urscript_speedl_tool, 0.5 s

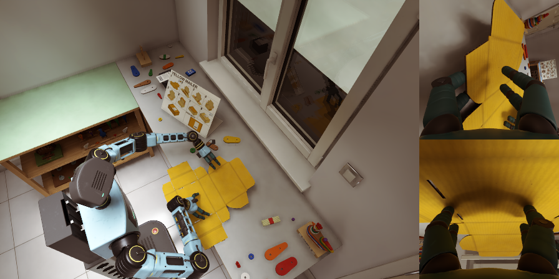R -55 1422 515, 51 82 27, -46 -1 89, 112, tips 18 -67 131, 19 66 131, -19 66 131, -19 -66 131. L 34 1376 754, 64 55 -54, 10 -75 -65, 40, tips 19 28 131, 19 -28 131, -19 -28 131, -19 28 131. Base. Camera 2197, 0 83 56, 100 0 0

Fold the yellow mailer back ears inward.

speedl(in_tool([0.000, 0.000, 0.000, 0.00, 0.00, 0.00]), a=5) # right
rq_move(0) # right
set_thumb([0.001, 0.002, -0.002]) # right
set_index([0.000, 0.000, 0.000]) # right
set_middle([0.000, 0.000, 0.000]) # right
set_ring([0.000, 0.000, 0.000]) # right
speedl(in_tool([-0.022, 0.037, -0.037, -0.07, -0.19, 0.66]), a=5) # left
rq_move(163) # left
set_thumb([0.000, 0.000, 0.000]) # left
set_index([0.000, 0.000, 0.000]) # left
set_middle([0.000, 0.000, 0.000]) # left
set_ring([0.000, 0.000, 0.000]) # left
set_base([0.000, 0.000, 0.000])
